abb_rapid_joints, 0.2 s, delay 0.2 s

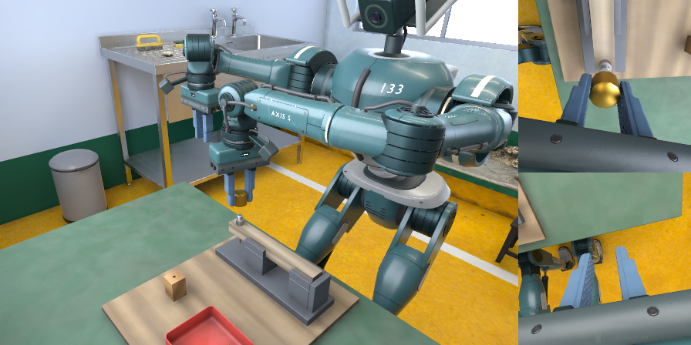R joints 101 73 -81 124 -76 104 -126, 345 -297 216, 0 0 -100, -1 -100 0, 25. L joints 98 1 -90 84 97 -91 157, 416 -79 163, 1 0 -100, 96 -28 1, 29. Torso joints 246. Base. Camera 851 422 563, -62 -64 -46, -72 69 2
T_ROB_R: MoveAbsJ [101.0,72.9,-80.8,124.4,-75.8,104.0,-125.9], vmax, fine, tool0;
T_ROB_R: g_MoveTo 25.5;
T_ROB_L: MoveAbsJ [97.9,1.2,-90.1,83.8,97.4,-91.1,156.6], vmax, fine, tool0;
T_ROB_L: g_MoveTo 29.2;
Set_torso [246.5];
Set_base [0.0,0.0,0.0];

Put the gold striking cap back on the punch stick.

T_ROB_R: MoveAbsJ [100.9,72.9,-80.8,124.3,-75.8,104.1,-126.0], vmax, fine, tool0;
T_ROB_L: MoveAbsJ [96.8,1.3,-90.9,84.0,96.5,-90.2,156.6], vmax, fine, tool0;
T_ROB_L: g_MoveTo 0.1;
Set_base [-0.1,0.2,0.0];
